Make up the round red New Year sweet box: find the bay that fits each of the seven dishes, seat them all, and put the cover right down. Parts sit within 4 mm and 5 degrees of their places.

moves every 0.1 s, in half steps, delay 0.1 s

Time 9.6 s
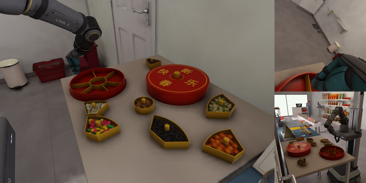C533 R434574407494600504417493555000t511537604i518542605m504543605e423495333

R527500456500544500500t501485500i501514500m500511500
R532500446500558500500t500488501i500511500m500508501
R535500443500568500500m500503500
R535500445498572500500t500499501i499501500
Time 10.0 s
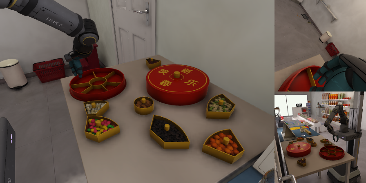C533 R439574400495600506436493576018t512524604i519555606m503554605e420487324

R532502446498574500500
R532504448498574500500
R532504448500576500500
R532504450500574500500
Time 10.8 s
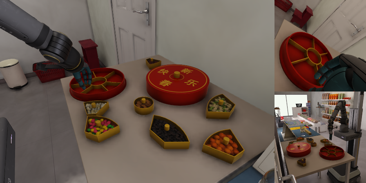C533 R451575381501600506525494597019t512523605i518555606m503555605e409477308

R527518456500556500500
R522524463500546500500
R514526474500534502500
R511522483498522500500
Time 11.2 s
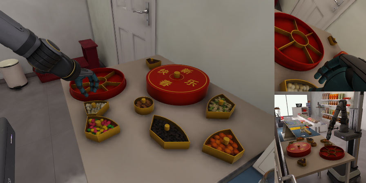C533 R455579373503600505556494583019t512523605i518555606m503555605e406477309

hold
hold
hold
hold
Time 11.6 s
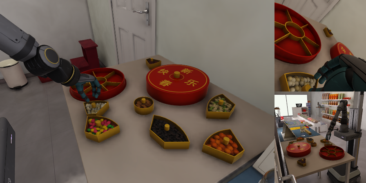C533 R456581372504600504561494579019t512523605i518555606m503555605e405477310

hold
hold
R504498499
hold
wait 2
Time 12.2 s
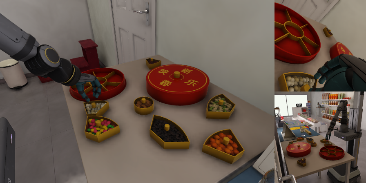C533 R457581372504600504561494579019t512523605i518555606m503555605e405477310

R500512502
R500524502
R500532502e496512542
R500532500502500500500t500505500i500496500m500497500e491514543
R500530500t500507500i500494500m500495500e492516541
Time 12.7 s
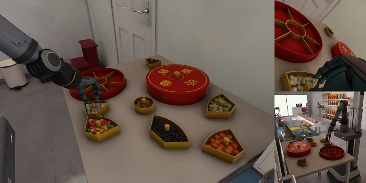C533 R456585372504600504561494579019t512524605i518555606m503555605e405479316

R500526498i500493500m500495500e495514532
Rt500506500i500493500m500495500e497508520
R502506498t501504499i500497499m500499500
Rt501510496i499494497m500498498
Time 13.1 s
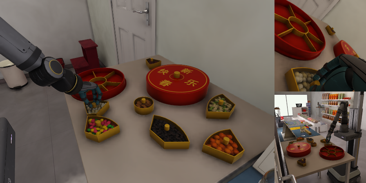C533 R456589372504600505561493579009t512529605i518549606m503551606e404480320

R502504498t502516494i499491496m500496498
Rt502517493i499489495m500495497
Ri499489496
hold
R502498498
R502484498
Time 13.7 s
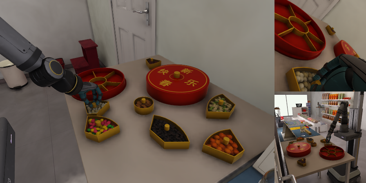C533 R456589372504600505561494579006t513531604i518549605m503551604e404480321

R502468500500498502500
R497454506500486502500t501510497i500492497m501496499
R495446509500472500500
R493444517502458498500t501513496i499491497m501495499
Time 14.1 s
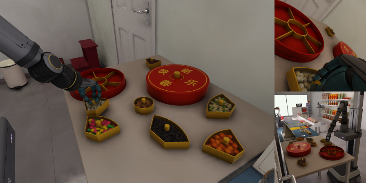C533 R456584373502600505557494582007t513530604i518549605m503551605e405477313

R488448528502442498500t501515494i499490496m500495498
R478458539500428500500t501516494m500494498
R473470542498420502500e522508514
R471480544498420502500
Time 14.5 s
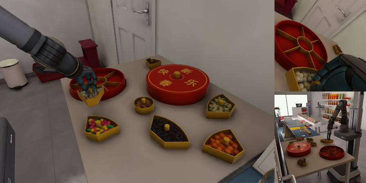C533 R453575379501600507524493597006t512531604i518548605m503551605e408477310

R473488544500420502500
R473494546502420500500
R475496545502418500500
R475498545502418500500
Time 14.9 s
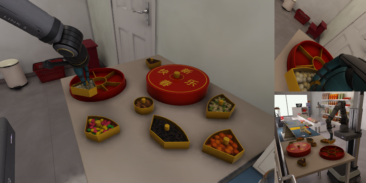C533 R447573387497600506474493596006t512531604i518548605m503551605e414481317

R475498545500420500500
R473500546500420500500
R472500548500420500500
R470500548502420502500
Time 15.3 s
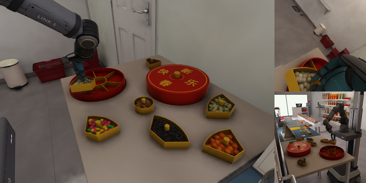C533 R442573395495600504430494571006t512531604i518548605m503551605e421490328

R470500552502420502500
R468504554502422502500
R467508556502426500500
R472514548502438500500
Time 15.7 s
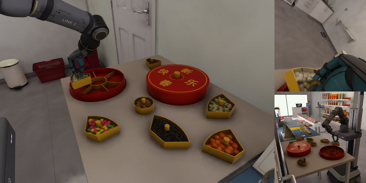C533 R436573405492600501404492528006t512531604i518548605m503551605e425505340

R480518535502456500500
R489518521502474500500
R495510507
hold
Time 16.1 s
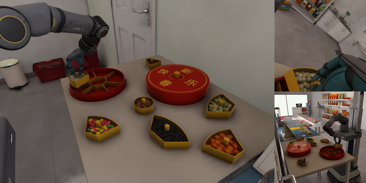C533 R433577411492600500400492502006t512531604i518548605m503551605e426517347

hold
R502498500500500500500
R502498500t503515494m501493496
hold
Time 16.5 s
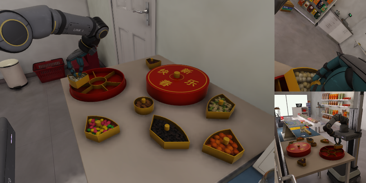C533 R433577411492600500400492501006t512531604i518548605m503551605e426518347

hold
hold
hold
R501498496
hold
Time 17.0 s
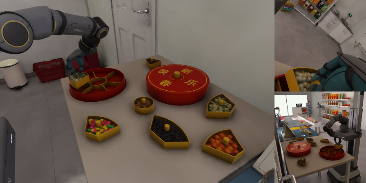C533 R433577411492600500400492501006t513530604i518548605m504550604e426518347

hold
hold
R502502498500500498500
R502510500
R502518500502502498500
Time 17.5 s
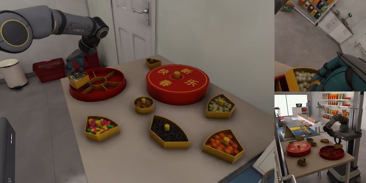C533 R433577411493600499400493501006t513530604i518548605m504550604e426518347

R500526500
R498524498
R499520496500500500500t501516494m500494498
R501516496
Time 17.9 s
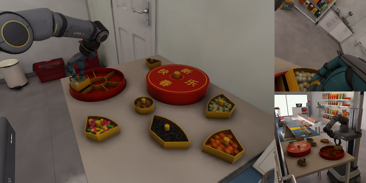C533 R433582411493600500400493502006t513530604i518548605m504550604e426518347

R500516498
R500516498
R500516498t501512496i499493497m500495498
R502516498t500504499i500497499m500498499
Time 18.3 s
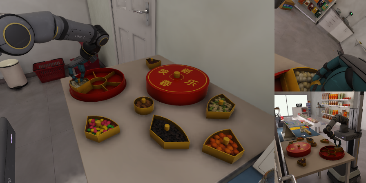C533 R432585411493600500400493502006t512530604i518548605m503551605e426520347

R502514498t500499500i500501500m500501500
Rt500499500i500501500m500502500
R500502498t500499500i500502500m500502500
Rt500498500i500502500m500502500
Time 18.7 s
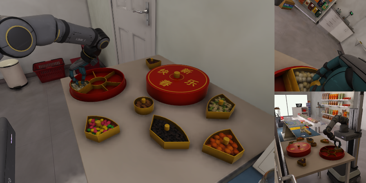C533 R433588411493600500400493502010t512528605i519550605m503552605e426521348

Rt500496500i500504500m500504500
hold
Ri500503500m500501500
R502490498t500498500i499502500
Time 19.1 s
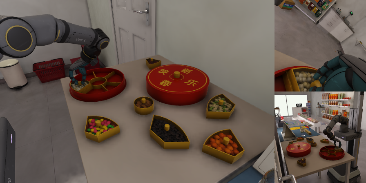C533 R432588411493600500400493502017t512525605i519554605m503556605e426521348

R502472498
R506458489500502500500e493470493
R515454470500508500500
R529460444500520500500t501500500
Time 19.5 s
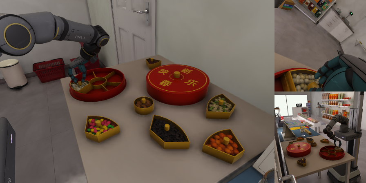C533 R433583410493600500400493502019t512524604i518555605m503555605e425516346

R548474412500534500500
R560486386500548500500
R566494371500558500500
R567496367498564500500e495420416
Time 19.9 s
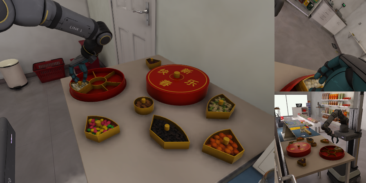C533 R442578395494600502403493525019t513524604i518555605m503555605e427498333

R567498365498568502500e490434422
R567500365498568502500
R569502365498566500500
R566502372498558500500
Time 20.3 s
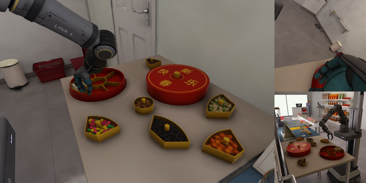C533 R454578370495600505422493563019t513524604i518555605m503555605e425487318

R558506385498548500500
R546510408498536500500
R534516436500524500500
R520516463500512500500
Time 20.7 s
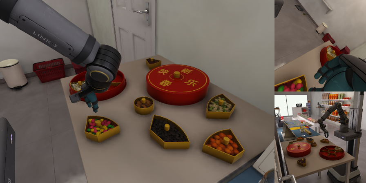C533 R464580351497600505444494583019t513524604i518555605m503555605e426484311

R511512481
hold
hold
R500498500
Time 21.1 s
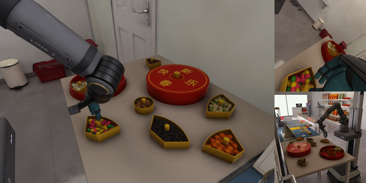C533 R466581347497600505447494584019t513524604i518555605m503555605e427485311

hold
R500504500
R498514500
R498526500
R498530500500502502500
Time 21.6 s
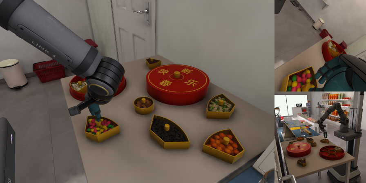C533 R466584347497600505447494584019t513524604i518555605m503555605e428485311

R500532500t500505500i500495500m500495500
R500528500
R502520500t500505500i500495500m500495500
R500510500t500505500i500494500m500495500
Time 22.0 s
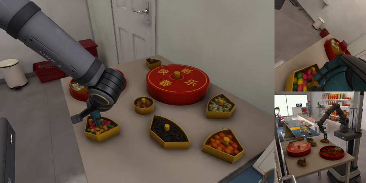C533 R465589347496600505448494585011t513528605i518551606m503551605e431488313

Rt500499500i500496500m501500500
Rt500505498i500496498m500499499
Rt501512496i499494497m500497498
Rt502517494i499491496m500495498
Rt501511497i500494498m500497499
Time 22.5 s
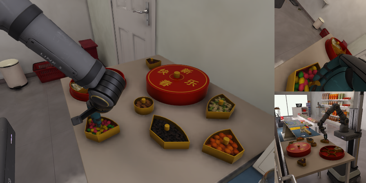C533 R465589347496600505448494585007t513529604i517549605m503550605e431488313

Ri500494498
hold
R502498500
R502486500
R502468500
R505444507500514500500
